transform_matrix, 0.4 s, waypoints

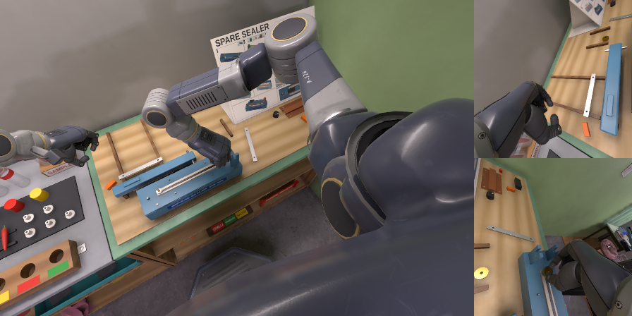R 405 -151 109, 0 -1 -100, -66 -75 0, 0, tips 14 35 124, 16 58 125, 7 43 74, -10 40 67, -21 39 60. L 582 171 136, 0 0 -100, -71 71 0, 8, tips 17 -30 106, 18 -63 107, 7 -43 74, -10 -40 66, -21 -39 59. Base. Head -30 60. Camera 91 -32 682, 43 -25 -87, -50 -87 0
right matrix: 0.754 -0.657 0.000 0.405 -0.657 -0.754 -0.005 -0.151 0.003 0.004 -1.000 0.109; gripper: 0.000; thumb: 0.014 0.035 0.124; index: 0.016 0.058 0.125; middle: 0.007 0.043 0.074; ring: -0.010 0.040 0.067; little: -0.021 0.039 0.060
left matrix: -0.708 -0.707 0.000 0.582 -0.707 0.708 0.000 0.171 0.000 0.000 -1.000 0.136; gripper: 0.008; thumb: 0.017 -0.030 0.106; index: 0.018 -0.063 0.107; middle: 0.007 -0.043 0.074; ring: -0.010 -0.040 0.066; little: -0.021 -0.039 0.059
base: 0.000 0.000 0.000
head: -0.524 1.046

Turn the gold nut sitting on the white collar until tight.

right matrix: 0.014 -1.000 0.004 0.406 -1.000 -0.014 0.001 -0.150 -0.001 -0.004 -1.000 0.105; gripper: 0.001; thumb: 0.015 0.035 0.125; index: 0.015 0.059 0.126; middle: 0.007 0.043 0.073; ring: -0.010 0.040 0.066
left matrix: -0.708 -0.707 -0.001 0.583 -0.707 0.708 0.000 0.171 0.000 0.001 -1.000 0.136; thumb: 0.017 -0.030 0.105
